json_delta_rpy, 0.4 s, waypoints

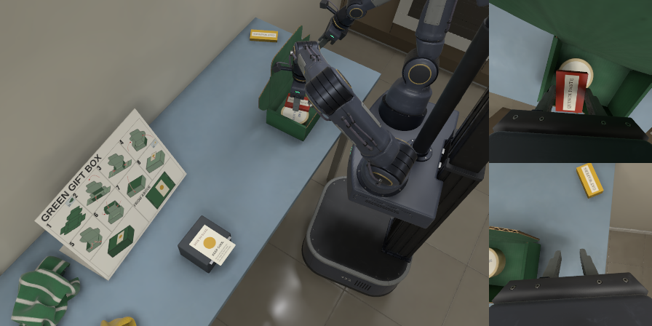R 424 -286 126, 44 1 -90, 3 -100 0, 36. L 404 6 117, 0 1 -100, 11 -99 -1, 54. Base. Camera 178 979 1284, 21 -48 -85, -91 -40 0

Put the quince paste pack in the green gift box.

{"right": {"position": {"x": 0.0, "y": -0.3, "z": 0.0}}, "left": {"position": {"x": -5.6, "y": -110.3, "z": -5.5}, "rotation": {"roll": -0.4, "pitch": -0.1, "yaw": -15.0}, "grip": 0.42}}
